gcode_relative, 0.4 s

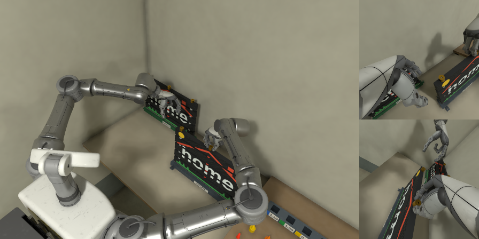R 666 -214 330, -1 -1 -100, 30 95 -1, 13, tips 16 36 134, 25 66 135, 7 65 135, -11 45 61. L 702 54 380, -9 -24 -97, -94 34 0, 68, tips 12 -9 134, 26 -93 136, 7 -93 136, -11 -44 71. Base. Camera -131 -519 1270, 62 39 -68, 56 -83 4

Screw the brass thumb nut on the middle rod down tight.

T1 G91 G1 X0.1 Y-0.7 Z-0.7 A-0.2 B0.2 C-40.2 S0.1
T1 M100 (thumb) 0.0 -4.0 1.1
T1 M100 (index) 0.2 1.4 0.2
T1 M100 (middle) 0.2 1.5 0.5
T1 M100 (ring) 0.0 1.5 -0.6
T2 G91 G1 X0.2 Y0.5 Z-0.1 A0.0 B0.0 C0.0 S68.7
